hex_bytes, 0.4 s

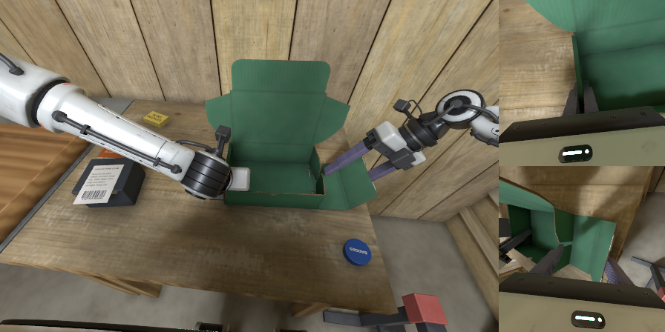R 249 435 331, -55 84 4, 83 55 -5, 90. L -59 461 338, 3 83 56, 100 0 -6, 9. Base. Camera 480, 0 76 65, 100 0 0

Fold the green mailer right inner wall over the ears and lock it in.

7FF5BB7008247F88034CA800806808800800800FFF800800800
